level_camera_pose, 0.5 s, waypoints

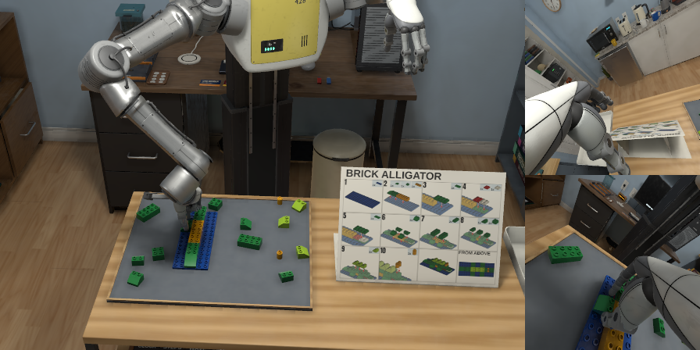R -207 1176 1414, 1 100 0, 11 -1 99, 20, tips 15 26 134, 18 74 135, 7 48 68, -11 46 60. L 325 670 1412, 0 100 0, -36 0 93, 104, tips 9 10 133, 25 -112 135, 6 -113 135, -11 -113 131. Base. Camera 1222, 0 58 81, 100 -1 0
R448794603501600500511499599020t500500500i500500500m500500500r500500500 L581667603500600500464500593104t500500500i500500500m500500500r500500500 B500500500

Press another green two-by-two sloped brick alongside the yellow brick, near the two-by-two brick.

R440790595501600500547499588024t499496500i498504500m500499512r500498511
